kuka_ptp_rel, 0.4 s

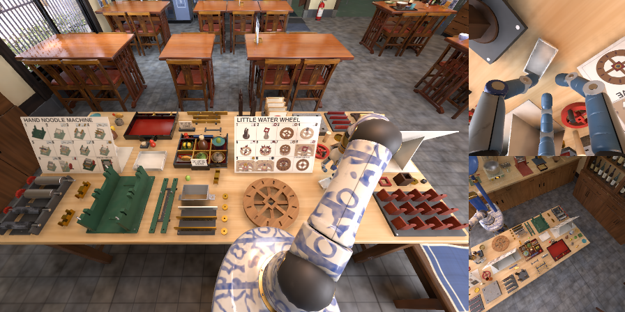R joints 36 56 0 75 -1 50 -55, 515 -336 91, -1 0 -100, 94 33 -1, 29, tips 0 -23 147, 20 11 147, -20 11 147. Torso joints 586. Base. Camera 17 149 825, 63 -2 -77, -3 -100 0

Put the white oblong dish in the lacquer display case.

PTP_REL {A1 -0.10, A2 5.10, A3 0.04, A4 -2.33, A5 -0.10, A6 -2.78, A7 0.22}
GRIP(29.8)
